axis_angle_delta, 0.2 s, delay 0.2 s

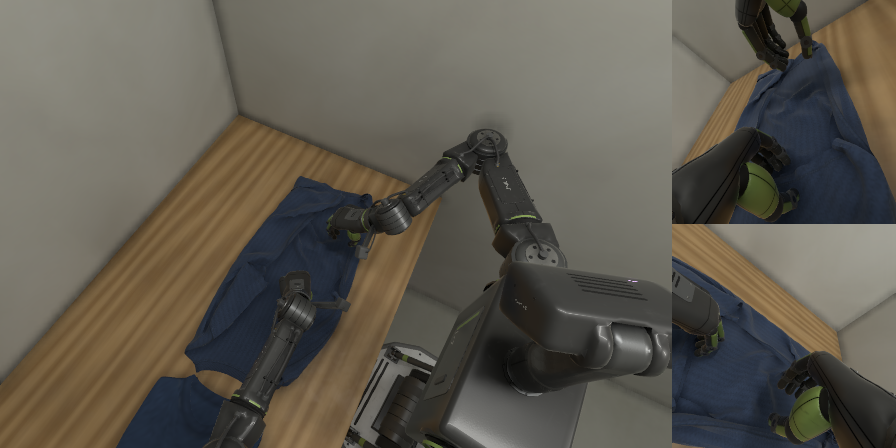R 431 -186 105, 0 -1 -100, 100 1 0, 32, tips 15 23 125, 21 70 125, 4 71 126, -13 71 122, -28 73 109. L 445 -17 30, 0 0 -100, -62 78 0, 31, tips 15 -24 124, 21 -70 125, 4 -70 125, -12 -71 121, -28 -73 109. Base. Camera 240 235 984, 23 -44 -87, -84 -54 5

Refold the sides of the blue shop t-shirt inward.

right position: 0.0 0.0 0.0; gripper: 3.2; thumb: 0.0 -0.1 0.0; index: 0.0 0.0 0.0; middle: 0.0 0.0 -0.1; ring: 0.0 0.0 0.0; little: 0.0 -0.1 0.0
left position: -0.4 -0.2 -0.9; rotation: 0.71 -0.20 0.68 0.2; gripper: 3.1; thumb: 0.0 0.0 0.0; index: 0.0 0.1 0.0; middle: 0.0 0.0 0.0; ring: 0.0 0.0 0.0; little: 0.0 0.0 0.0
base: 0.0 0.0 0.0
